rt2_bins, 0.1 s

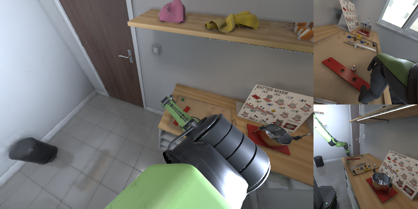R 326 -494 65, 5 -22 -97, -95 -32 2, 32, tips 16 15 108, 16 79 109, 6 44 74, -10 40 66. Base. Head -41 53. Camera 107 -49 831, 46 -40 -80, -65 -76 0

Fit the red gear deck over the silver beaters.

0 128 128 122 128 128 124 170 128 128 128 128 128 128 128 128 128 128 128 128 128 128 128 128 128
